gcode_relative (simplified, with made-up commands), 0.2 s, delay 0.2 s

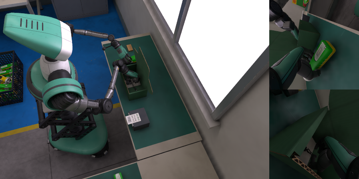R 503 -19 21, -8 -48 -88, 100 -3 -7, 16, tips 17 25 106, 17 68 108, 6 44 73, -10 40 64, -21 39 58. L 532 209 31, 56 -11 -82, 9 99 -7, 44, tips 16 -17 124, 22 -75 125, 4 -76 125, -13 -72 122, -27 -71 109. Base. Camera 180 -801 1323, 21 48 -85, 94 -34 4

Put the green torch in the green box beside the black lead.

T1 G91 G1 X-3.3 Y-12.1 Z34.8 A5.7 B-1.2 C-0.3 S15.3
T1 M100 (little) -0.1 0.3 1.0
T2 G91 G1 X-4.1 Y4.2 Z18.5 A0.5 B0.5 C6.4 S29.5
